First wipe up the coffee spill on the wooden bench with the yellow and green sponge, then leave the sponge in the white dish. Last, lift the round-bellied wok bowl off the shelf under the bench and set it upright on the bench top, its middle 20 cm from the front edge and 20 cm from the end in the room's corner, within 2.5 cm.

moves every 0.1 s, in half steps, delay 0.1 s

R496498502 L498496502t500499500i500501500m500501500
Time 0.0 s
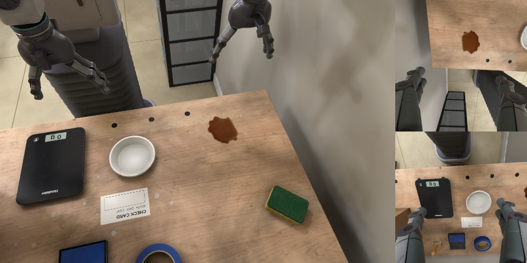C558 R429605344500600500598500521126t500425646i512574647m488574647e333561350 L529605375500600500402500479126t500575645i512426647m488426647e530554469

R488496500 L500504502496498498500t500494500i500506500m500506500
R476492495 L502514500492494496500t500488500i500512500m500512500
R458488491 L504528494486492492500t500488500i500512500m500512500
R444484487 L508536488480488490500t500490500i500511500m500511500
R430482482 L510544482476484489500t500493500i500511500m500511500
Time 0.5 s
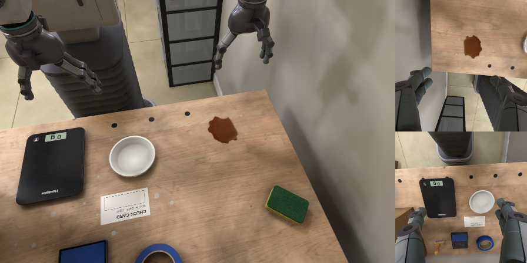C558 R423604343500600500598500521126t500425646i512574647m488574647e329561350 L530610374504600493403502474107t500563646i512439647m488439647e531558471

R422480480e438500503 L513546474476482489500t500495500i500510500m500510500
R417480478e430498506 L515550464474478487500t500495500i500504500m500504500
R418480480e438500509 L515548456474478487500t500494500i500503500m500503500
R434484482e450502509 L513540454478480491500t500501500i500503500m500503500
R456486489 L511526456484482494500t500493501i500511500m500511500e511530468
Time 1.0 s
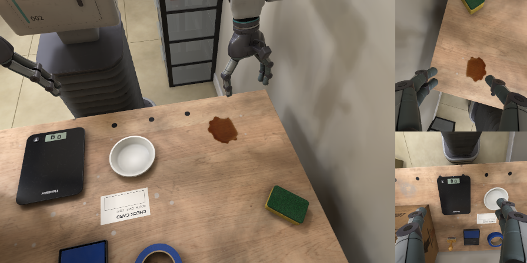C558 R403600337500600500598500521126t500425646i512574647m488574647e311561351 L535623363517595473410504456089t500554646i512448647m488448647e533566474

R472490495 L513518460488482494500t500498500i500501500m500501500e505502466
R474496497 L511524458490482496500t500494500i500503500m500503500
R480488496500502500500 L511508446490482496500t500500499i500496500m500496500
R482494498 L507510438490482496500
R486496500 L508508428492480498500
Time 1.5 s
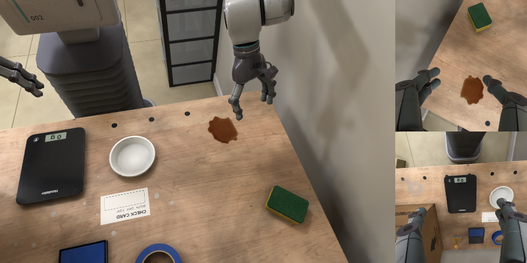C558 R396598335500600500598500520126t500425646i512574647m488574647e304562352 L539628350526591468419503441081t500550646i512452647m488452647e533563464

L512506416494476498500
L514504404496476498500
R498498500 L514502400496476498500
L514504402496476498500
L516508404496476498500
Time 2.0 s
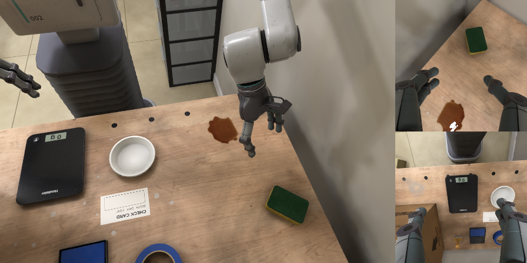C558 R395598334500600500598500520126t500425646i512574647m488574647e303562352 L543631325535589471434502425084t500551646i512451647m488451647e524549435

L520518408496478498500
L526528415496480498500
L530536427496484498500
L529540445496488496500
L527536467
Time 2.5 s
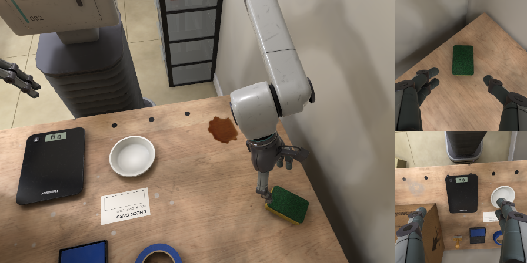C558 R395598334500600500598500520126t500425646i512574647m488574647e303562352 L550639302540588476449500414084t500551646i512451647m488451647e513557407

L518526484498498498500
L512516496
L504506500
hold
hold
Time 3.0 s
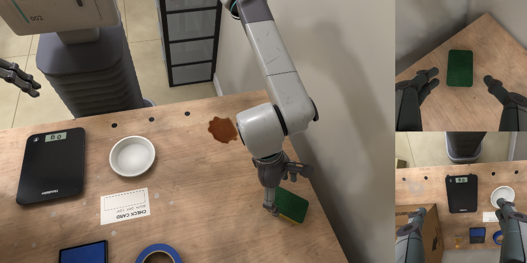C558 R395598334500600500598500520126t500425646i512574647m488574647e303562352 L553645298542588476450500413084t500551646i512451647m488451647e510565400

hold
hold
L498494504
R496496504 L498492506
L496490506
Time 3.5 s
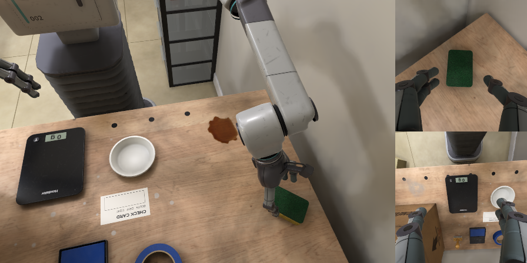C558 R395598334500600500598500520126t500425646i512574647m488574647e303562352 L553645298542588476450500413084t500551646i512451647m488451647e510565401

R496496504
hold
hold
hold
R498506500e508534488 L498506502e494512488
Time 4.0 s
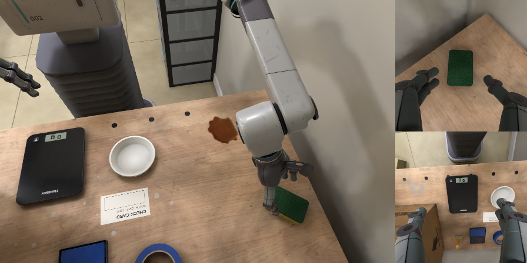C558 R395598335500600500598500520126t500425646i512574647m488574647e303562352 L553645298542588476450500413084t500551646i512451647m488451647e510564401

R498524500e519588472 L498526502502500500500e488518482
R496542498502500500500e525624465 L496542502e492528480
R496544498e527622467 L496544500e496530484
R498532502e523594473 L498530500e502524490
R498516508e514554482 L498510506498498500500
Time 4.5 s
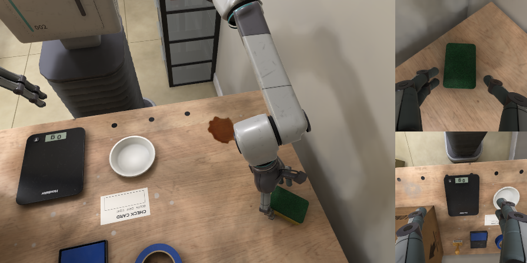C558 R395607334500600501598500520126t500425646i512574647m488574647e306583346 L553655298542588477450501413084t500551646i512451647m488451647e509568398

R496496508498500500500 L498488506
L498480506498500500500
hold
hold
hold
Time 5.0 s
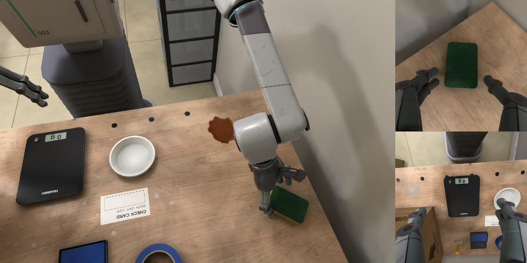C558 R395607335500600500598500520126t500425646i512574647m488574647e308589344 L553654299542588476451500413084t500551646i512451647m488451647e510568399

L510502494498500498500t500494500i500504500m500504500
R498498502 L522502493498500496500e502532490
L524504493498500494500i500504500m500504500e502536490
L520502494t500499500i500501500m500501500
L510500498498500498500t500495500i500504500m500504500
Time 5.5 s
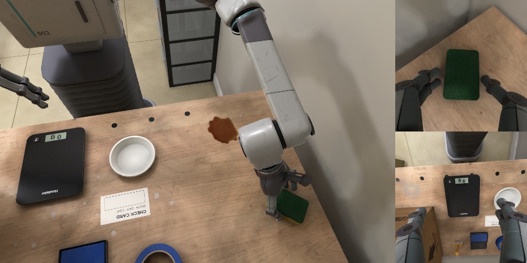C558 R395608335500600500598500520126t500425646i512574647m488574647e308590344 L558656296544586475451500413075t500546646i512454647m488454647e511572398

L502496500t500499500i500502500m500502500
Lt500498500i500504500m500504500
Lt500498500i500502500m500502500
Lt500492500i500507500m500507500
Lt500488500i500512500m500512500
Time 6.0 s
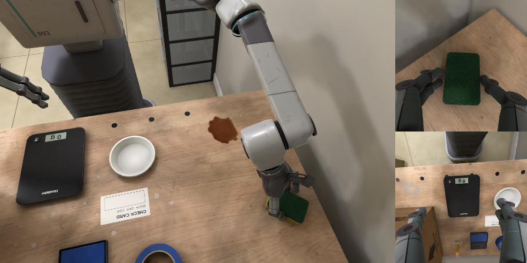C558 R395607335500600500598500520126t500425646i512574647m488574647e308590344 L559656296544586475451500413066t500541646i512459647m488459647e511573398

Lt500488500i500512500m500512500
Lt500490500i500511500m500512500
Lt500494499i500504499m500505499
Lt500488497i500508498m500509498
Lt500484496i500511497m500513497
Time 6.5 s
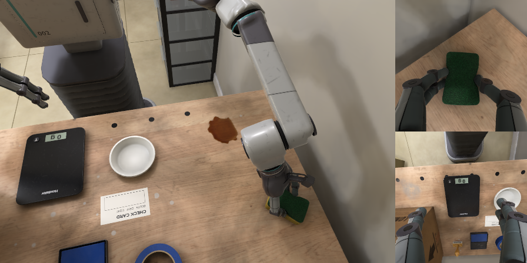C558 R395607335500600500598500520126t500425646i512574647m488574647e308590344 L559656296544586475451500413048t500532646i512469647m488467647e511573398

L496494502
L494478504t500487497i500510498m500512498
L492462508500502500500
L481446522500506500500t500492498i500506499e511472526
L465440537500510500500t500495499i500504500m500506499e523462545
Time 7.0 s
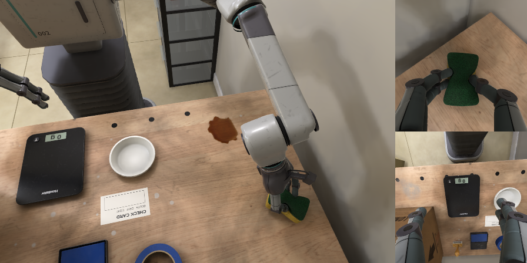C558 R395608334500600501598500520126t500425646i512574647m488574647e308590344 L557650297544586474449500414031t500523644i512477645m488474646e512569401

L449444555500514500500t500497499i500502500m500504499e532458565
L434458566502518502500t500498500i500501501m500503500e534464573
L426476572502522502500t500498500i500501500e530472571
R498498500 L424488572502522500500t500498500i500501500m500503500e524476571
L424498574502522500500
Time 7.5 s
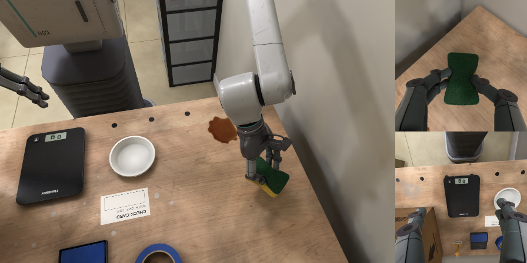C558 R395608335500600501598500520126t500425646i512574647m488574647e308590344 L540641314538586467434500424037t500527646i512474647m488471647e521558423

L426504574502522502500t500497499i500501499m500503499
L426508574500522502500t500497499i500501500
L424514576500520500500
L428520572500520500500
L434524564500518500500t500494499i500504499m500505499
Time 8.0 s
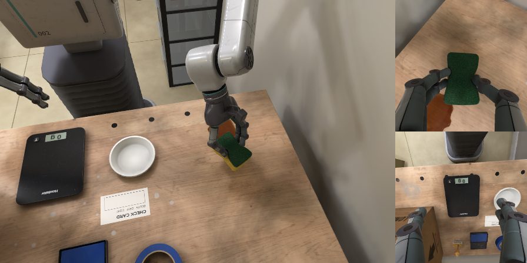C558 R395607335500600501598500520126t500425646i512574647m488574647e308590344 L521644333531586459421499439041t500529646i512473647m488470647e526557441

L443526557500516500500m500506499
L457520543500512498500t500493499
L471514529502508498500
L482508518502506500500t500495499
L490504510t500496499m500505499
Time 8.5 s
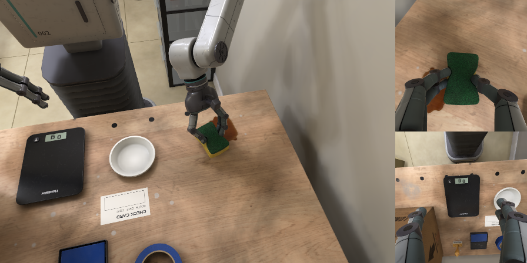C558 R395607335500600501598500520126t500425646i512574647m488574647e308590344 L511650343528586456415500447039t500528646i512473647m488470647e528558446

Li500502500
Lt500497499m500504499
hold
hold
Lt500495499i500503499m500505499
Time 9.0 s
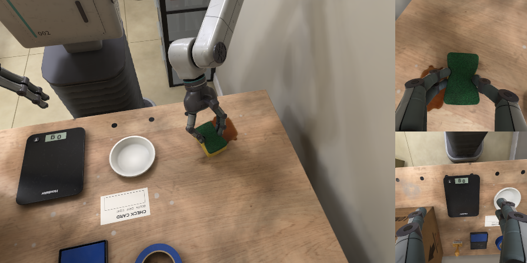C558 R395607335500600501598500520126t500425646i512574647m488574647e308590344 L510651343527586456415500448041t500529646i512473647m488470647e528559447

Lt500494499i500504499m500506499
L498496500t500493499i500505499
hold
Li500504499
Lt500495499i500503499
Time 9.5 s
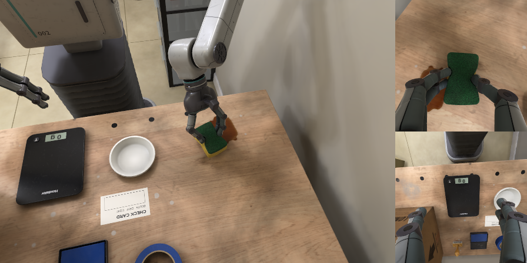C558 R395607335500600501598500520126t500425646i512574647m488574647e308590344 L510651343527586456415500448039t500528646i512474647m488470647e528559447

Lt500496499i500502499m500505499
L502504504t500497499m500504499
L506516508
L512524510i500502500
L514526512m500505499
